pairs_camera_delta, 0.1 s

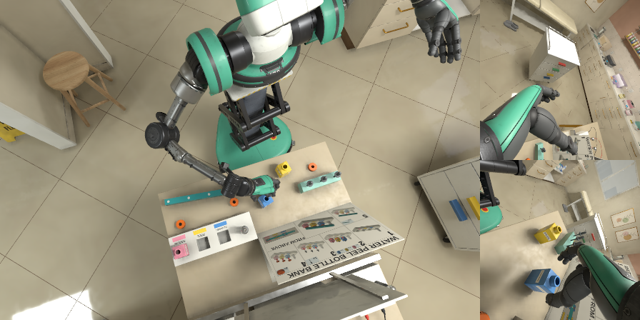R 95 127 1002, 20 56 80, 85 -51 14, 73, tips 15 3 124, 24 91 125, 6 91 125, -10 40 66, -21 40 59. L 522 -272 663, 4 100 7, -88 7 -47, 96, tips 15 12 123, 21 -106 124, 4 -106 125, -13 -107 122, -28 -104 102. Base. Camera 1110, 0 -27 -96

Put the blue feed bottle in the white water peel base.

R: position x=+3 y=+7 z=+9 grip=-3 thumb thumb_x=+0 thumb_y=+3 thumb_z=+0 index index_x=+0 index_y=-1 index_z=+0 middle middle_x=+0 middle_y=+0 middle_z=+0 ring ring_x=+0 ring_y=+0 ring_z=-1 little little_x=+0 little_y=+0 little_z=+0 | L: position x=+0 y=+0 z=+0 | base forward=+0 left=+0 turn_left=+0.0
